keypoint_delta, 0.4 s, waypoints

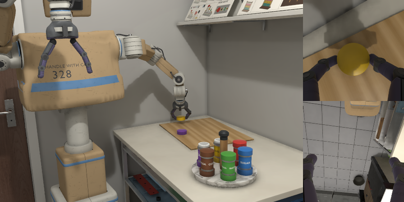R -265 99 963, 0 100 0, 88 0 48, 126, tips 0 -74 146, 0 74 147. L 161 515 1907, 7 82 56, 99 0 -12, 49, tips 0 33 146, 0 -33 146. Base. Camera 568, -1 21 98, 100 4 0

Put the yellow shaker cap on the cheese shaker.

R499500500500500499500499499 L497467418516500481553500504t500468488i500543481 B500500500
